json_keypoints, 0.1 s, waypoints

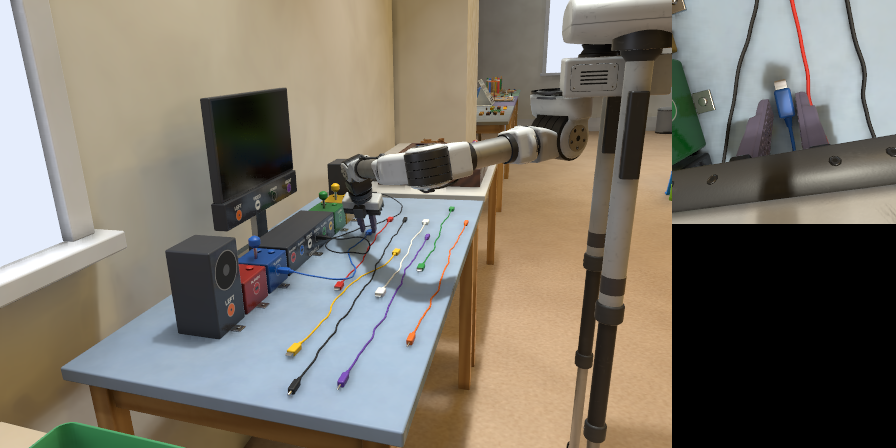R 750 -105 22, -1 -42 -91, -100 3 0, 25. Base. Camera 301 1341 500, 34 -89 -29, -94 -34 -6
{"arm": {"points": [751.5, -54.6, 130.7, 772.8, -105.9, 21.9, 727.9, -104.6, 21.8]}, "base": [0.0, 0.0, 0.000]}

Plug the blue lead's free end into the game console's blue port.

{"arm": {"points": [750.8, -55.3, 129.0, 772.2, -106.5, 20.2, 727.3, -105.2, 20.1]}, "base": [0.3, 0.8, 0.000]}
